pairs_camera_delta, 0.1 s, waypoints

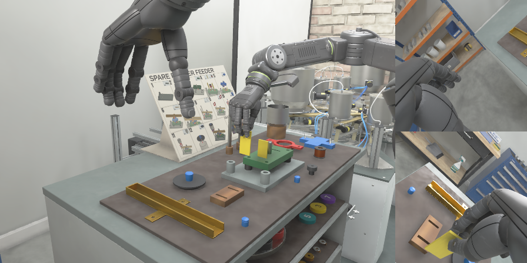R 119 1 817, -7 97 22, -66 12 -74, 0, tips 12 32 104, 20 44 106, 5 45 105, -8 33 51, -18 33 46. L -47 -32 360, 0 96 29, 75 19 -64, 81, tips 13 10 103, 18 -89 104, 3 -90 105, -11 -90 102, -24 -88 86. Base. Camera 397, 0 -96 -29

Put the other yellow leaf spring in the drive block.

R: position x=+88 y=-59 z=+91 rotation rx=-0.1 ry=+0.4 rz=-0.2 thumb thumb_x=+2 thumb_y=+12 thumb_z=-5 index index_x=-1 index_y=-7 index_z=-3 middle middle_x=-1 middle_y=-5 middle_z=-2 ring ring_x=+0 ring_y=+0 ring_z=-2 little little_x=+0 little_y=+1 little_z=-2 | L: position x=+0 y=+0 z=+0 rotation rx=-0.1 ry=+0.0 rz=+0.1 | base forward=+0 left=+1 turn_left=+0.0
